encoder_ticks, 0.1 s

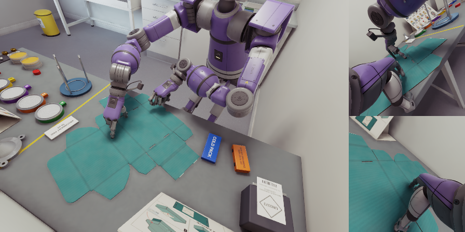R joints 93 26 -69 73 53 -56 19, 656 -66 812, 0 0 -100, 89 46 0, 73, tips 15 -12 122, 15 107 122, 6 44 74, -10 40 66. L joints 88 20 -93 121 9 -94 89, 439 -49 812, 19 -3 -98, -97 14 -20, 31, tips 16 -15 108, 16 -79 109, 6 -43 74, -10 -40 66. Torso joints 378. Base. Camera 844 378 1378, -53 -42 -74, -68 73 8
3109,2339,1266,2878,2653,1414,2261,73,15,-12,122,15,107,122,6,44,74,-10,40,66,3055,2281,993,3430,2150,977,3057,31,16,-15,108,16,-79,109,6,-43,74,-10,-40,66,378,0,0,2048

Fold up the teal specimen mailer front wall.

3096,2341,1263,2881,2639,1430,2271,58,20,-8,123,15,97,126,6,44,74,-10,40,66,3054,2294,990,3412,2147,1020,3044,31,16,-14,108,15,-79,109,6,-44,74,-10,-40,66,377,0,0,2048
